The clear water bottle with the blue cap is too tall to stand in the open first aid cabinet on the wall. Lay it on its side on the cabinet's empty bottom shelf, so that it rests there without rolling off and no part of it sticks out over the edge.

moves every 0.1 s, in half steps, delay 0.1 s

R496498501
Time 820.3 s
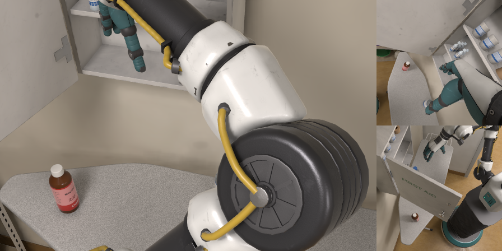C543 R472594397500600500453500588096t515488623i521606624m504606625r487607622l472604602e517570308

hold
R497502503500498497500
R501510507499494493500
R505522511497488491500
R510532516497482489500
R512542521496478484500
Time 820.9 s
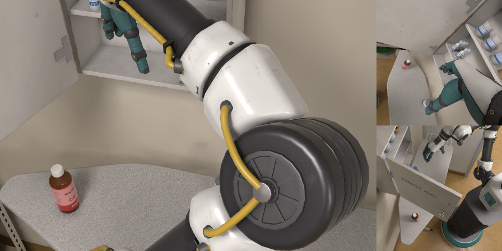C543 R473596398503600500450502586096t515488623i521606624m504606625r487607622l472604602e518570310

R516550526495474480500
R518558527496468479500
R516566529495464477500
R518574530496460476500
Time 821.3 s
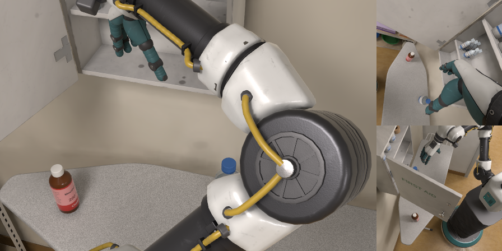C543 R477606402515599498436511576096t515488623i521606624m504606625r487607622l472604602e523575318

R518582533495456474500
R516588534496450476500
R515594533495446474500
R512596533496444476500
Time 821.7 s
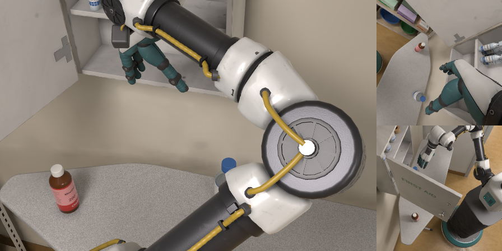C543 R482622409531595502419525554096t515488623i521606624m504606625r487607622l472604602e529586331

R508600531496444476500
R501600530499444479500
R497602525499442482500
R494602522499442482500
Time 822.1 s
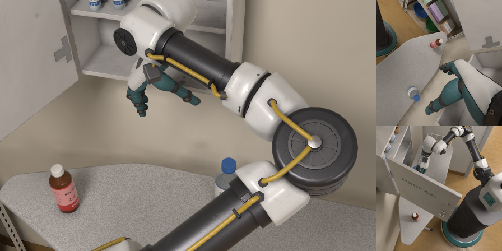C543 R485642416542590514410539520096t515488623i521606624m504606625r487607622l472604602e534602344

R488600520499442484500
R484596515500444486500e495600541
R480590511500446489500e494608534
R479586507500450492500e488606528
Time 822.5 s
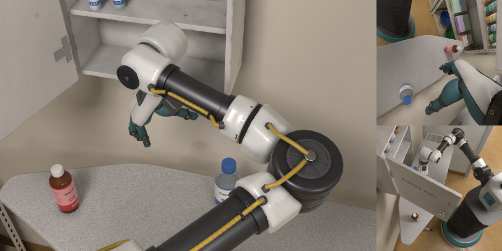C543 R484662420543585530414549484096t515488623i521606624m504606625r487607622l472604602e535623354

R476578504500454492500e488598517
R475576499502456493500e484590512
R473564498502460496500
R475562494500464497500
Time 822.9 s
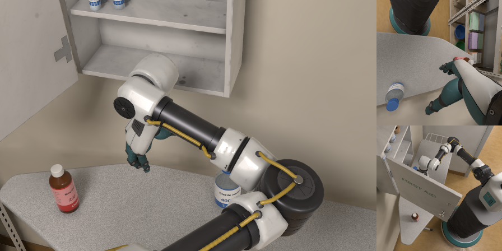C543 R480679422535583544427554458096t515488623i521606624m504606625r487607622l472604602e532643358

R478548494500470497500
R480540494502474496500
R482534493501480499500
R485526493501484499500
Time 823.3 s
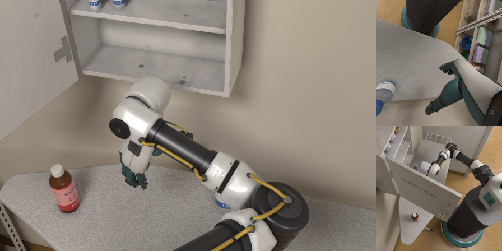C543 R476690421527582551439555443096t515488623i521606624m504606625r487607622l472604602e528657359

R489516494501488499500
R492508497
R494502500
hold
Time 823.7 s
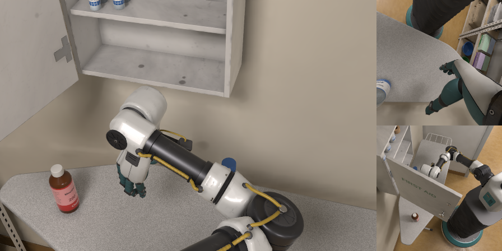C543 R474694420523581554444556439096t515488623i521606624m504606625r487607622l472604602e527661358

hold
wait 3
R496496498
R493494498
hold
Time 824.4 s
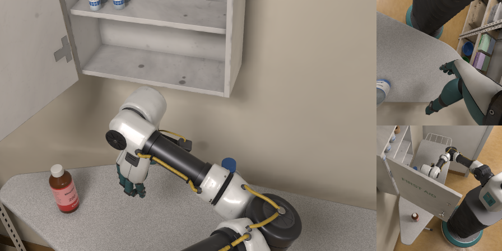C543 R474694420523581554444556439096t515488623i521606624m504606625r487607622l472604602e527662358

hold
hold
R503510506503498497500
R510524513507496493500
R517542520512496486500
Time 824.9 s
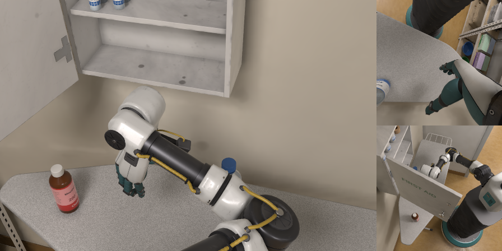C543 R473695420523581554445557439096t515488623i521606624m504606625r487607622l472604602e526664358

R521552522517496481500
R527562516520496475500
R532564508523494469500
R535558499525492468500
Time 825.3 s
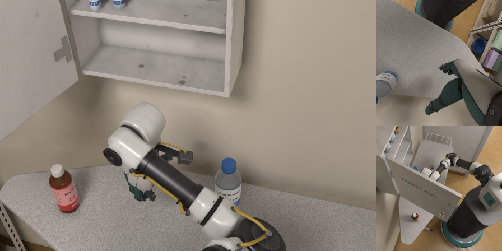C543 R478704425530572563453568444096t515488623i521606624m504606625r487607622l472604602e520678354

R538548491523490467500
R539534485522488465500
R539526482522486465500
R539518482522486465500
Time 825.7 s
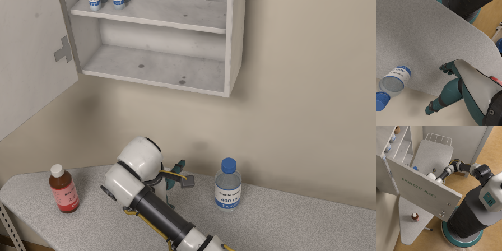C543 R486714424539554575473584453096t515488623i521606624m504606625r487607622l472604602e515691343

R540512481521484467500
R540506481521484467500
R540504481519482465500
R540504481518482466500
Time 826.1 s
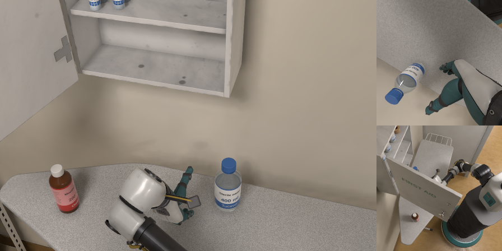C543 R495716421540533585498593465096t515488623i521606624m504606625r487607622l472604602e518694331

R540502484518482466500
R541500483518482466500
R541502483516482465500
R540504484515480466500
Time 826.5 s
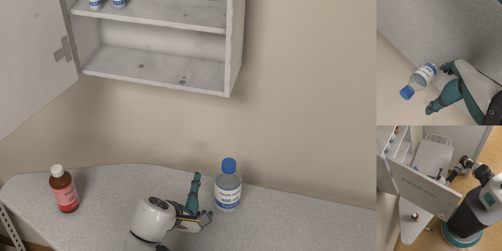C543 R503717418535514593523595477096t515488623i521606624m504606625r487607622l472604602e525689321

R540506487513480468500
R538506488513478468500
R537508490513476468500
R534508492513474468500
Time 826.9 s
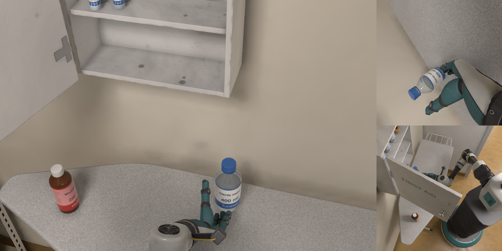C543 R511717416523498597546588491096t515488623i521606624m504606625r487607622l472604602e534678316

R534506495512474469500
R530504499511474471500
R525504501511474471500
R524502502512474469500
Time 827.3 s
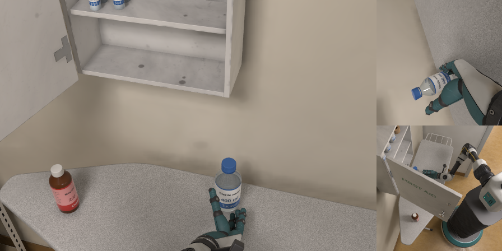C543 R517718414503486599564577508096t515488623i521606624m504606625r487607622l472604602e540666318

R524500502512474469500
R523500503511474468500
R520500503509474469500
R520500503509474469500
